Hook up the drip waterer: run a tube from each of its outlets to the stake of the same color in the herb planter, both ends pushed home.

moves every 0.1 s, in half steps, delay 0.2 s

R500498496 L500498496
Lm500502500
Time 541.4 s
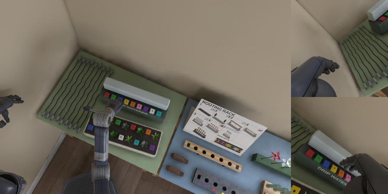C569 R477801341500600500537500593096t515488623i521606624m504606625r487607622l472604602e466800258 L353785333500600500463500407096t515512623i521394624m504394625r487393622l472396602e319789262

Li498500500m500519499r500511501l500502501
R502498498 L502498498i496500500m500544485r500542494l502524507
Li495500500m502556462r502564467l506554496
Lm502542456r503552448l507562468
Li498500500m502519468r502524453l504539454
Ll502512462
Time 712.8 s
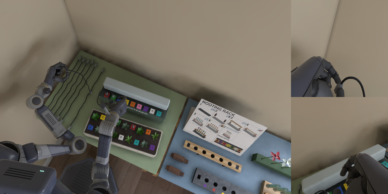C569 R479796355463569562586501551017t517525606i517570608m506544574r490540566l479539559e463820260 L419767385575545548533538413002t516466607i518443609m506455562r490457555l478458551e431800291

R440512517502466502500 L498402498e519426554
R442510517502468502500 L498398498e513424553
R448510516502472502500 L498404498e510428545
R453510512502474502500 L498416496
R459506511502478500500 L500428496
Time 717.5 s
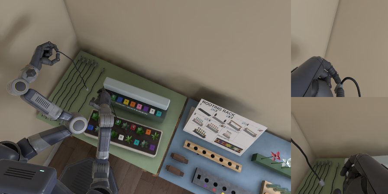C569 R451802363435566538551500586017t517525606i517570608m506544574r490540566l479539559e464820261 L419724386575545548533538413002t516466607i518443609m506455562r490457555l478458551e436766313

R486536519
R484542525
R481546529500500500500
R481548529498500498500
R480540526
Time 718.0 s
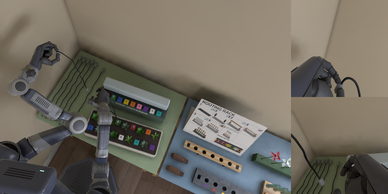C569 R447812370436567537550500586017t517525606i517570608m506544574r490540566l479539559e463820261 L419724386575545548533538413002t516466607i518443609m506455562r490457555l478458551e436766313

R478530524
R476518518
R479506512
R487500507
hold
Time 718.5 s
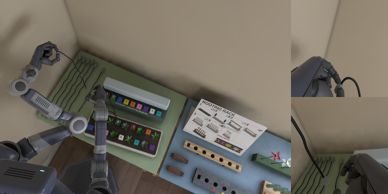C569 R442820376436568536550501587017t517525606i517570608m506544574r490540566l479539559e462819262 L419724386575545548533538413002t516466607i518443609m506455562r490457555l478458551e436766313

L500498496
hold
hold
hold
R486500503
R473502510
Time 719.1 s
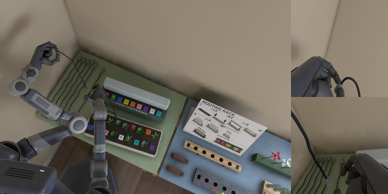C569 R441819376437568537550500586017t517525606i517570608m506544574r490540566l479539559e462819263 L419724386575545548533538413002t516466607i518443609m506455562r490457555l478458551e436766313

R469502511
R471502512500500498500
R481500506
hold
hold
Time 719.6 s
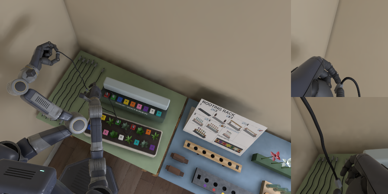C569 R434820380437568537550500586017t517525606i517570608m506544574r490540566l479539559e460817265 L419724386575545548533538413002t516466607i518443609m506455562r490457555l478458551e436766313

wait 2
Rt500504500i500496500
R498500498t500505500i500495500
Ri500495500
Ri501495500
Ri501495500
